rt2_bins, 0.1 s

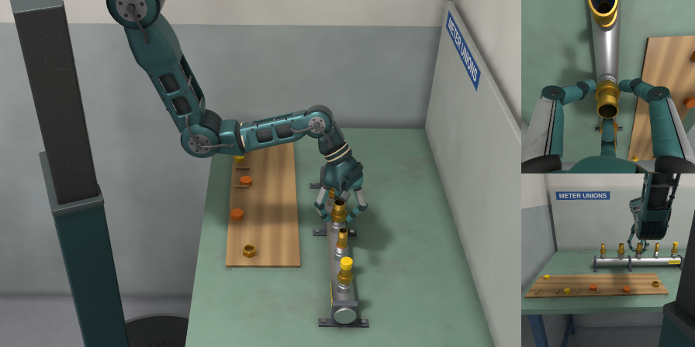R 459 -213 933, -1 0 -100, -59 81 1, 41, tips 0 -30 153, 25 14 153, -25 14 152. Base. Camera -158 -1288 1960, 29 75 -60, 93 -36 0

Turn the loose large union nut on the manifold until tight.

0 128 128 128 128 128 131 195 128 127 128 128 128 128 128 128 128 128 128 128
